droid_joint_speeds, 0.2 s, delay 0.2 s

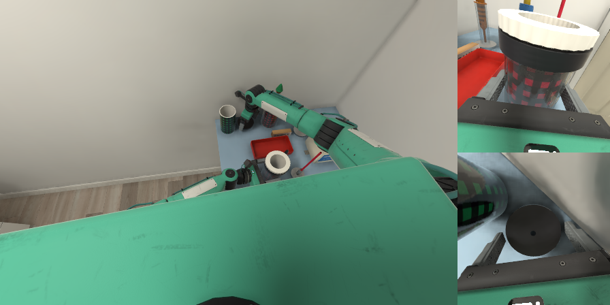R joints 46 24 -61 59 55 -69 -19, 685 -220 28, 9 10 -99, 74 -67 0, 104. L joints 20 6 -76 76 122 -16 76, 368 -264 72, 9 -98 -18, -100 -9 0, 89. Torso joints 829. Base. Camera 119 -14 800, 45 -9 -89, -19 -98 0

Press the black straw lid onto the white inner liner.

[0.01, 0.00, 0.00, -0.02, 0.01, 0.00, -0.01, 0.05, 0.00, 0.00, 0.00, 0.00, 0.00, 0.00, 0.00, 0.28, 0.000, 0.000, 0.000, 0.00]
